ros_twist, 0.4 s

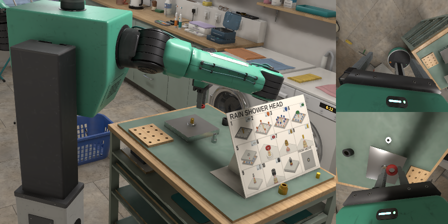R 516 -352 172, 0 0 -100, -98 20 1, 32. L 610 293 406, 0 0 -100, 0 -100 0, 110. Base. Camera -1070 -595 837, 89 22 -41, 27 -96 7

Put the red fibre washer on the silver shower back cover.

right_twist: {linear: {x: 0.124, y: 0.088, z: -0.138}, angular: {x: 0.01, y: -0.01, z: -0.26}}
right_gripper: {position: 0.027}
left_twist: {linear: {x: 0.000, y: 0.001, z: 0.000}, angular: {x: 0.00, y: 0.00, z: 0.00}}
left_gripper: {position: 0.110}
cmd_vel: {linear: {x: 0.000, y: 0.000}, angular: {z: 0.000}}
